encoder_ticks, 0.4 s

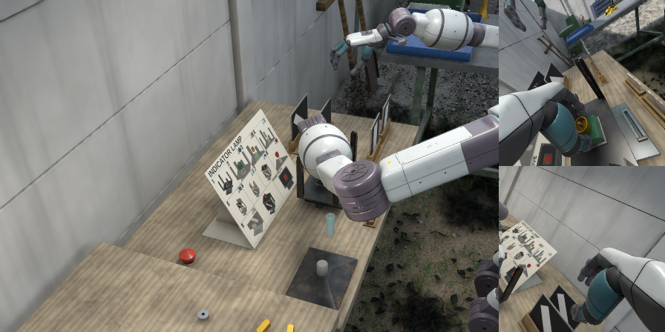R joints 32 64 -13 115 64 -43 7, 693 -355 1097, 39 19 -90, 82 38 43, 53, tips 22 22 153, 33 94 155, 9 95 154. L joints 82 34 -88 93 88 -47 -29, 653 -28 872, -2 0 -100, -14 99 1, 39, tips 22 -28 153, 34 -88 155, 9 -87 154. Torso joints 531. Base. Camera 170 1526 2029, 37 -73 -57, -91 -41 -6
2409,2780,1900,3359,2776,1563,2122,53,22,22,153,33,94,155,9,95,154,2981,2434,1046,3106,3052,1512,1714,39,22,-28,153,34,-88,155,9,-87,154,531,0,0,2048

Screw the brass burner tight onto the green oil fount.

2409,2779,1899,3358,2775,1563,2122,53,22,21,153,33,95,155,9,94,154,2851,2449,1177,3222,2616,1437,2279,39,22,-28,153,34,-88,155,9,-87,154,532,0,0,2048
